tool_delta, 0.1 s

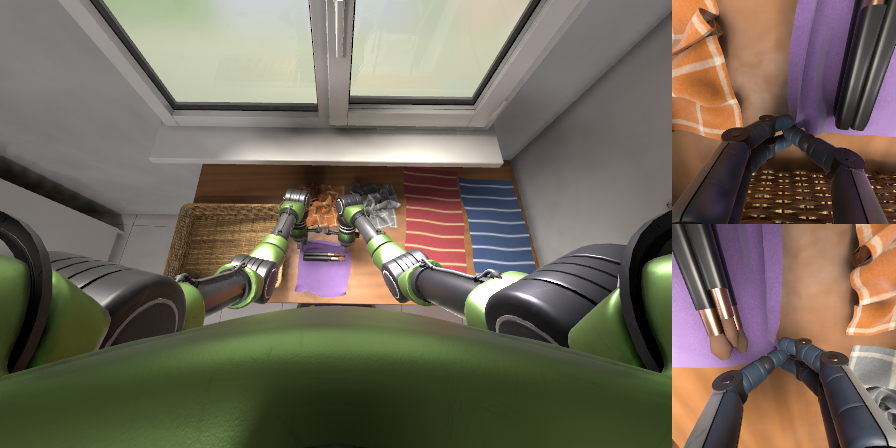R 41 997 301, 0 100 2, 6 -2 100, 0, tips 0 -5 144, 12 2 146, -12 1 145. L -137 997 319, 0 100 2, -9 2 -100, 0, tips 0 8 142, 12 1 144, -12 3 143. Base. Head 0 69. Camera 1027, 0 93 36, 100 0 0

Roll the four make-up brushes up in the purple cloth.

R500497490496500499500t500519489i500483491m500486493 L500506488503500499500t500488494i500511494m500509495 B500500500
